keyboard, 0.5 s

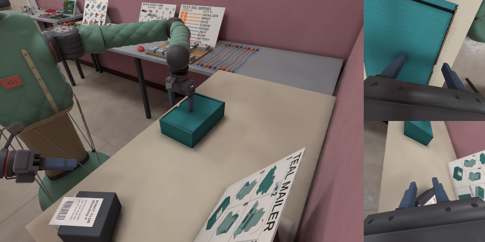R -330 436 379, 79 51 35, 61 -69 -39, 36. L -32 501 733, 0 100 -1, -80 0 60, 84. Base. Camera 586, -4 62 78, 100 6 0

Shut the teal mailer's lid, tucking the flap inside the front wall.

R> a47 f51 s64 k19 e3 l17
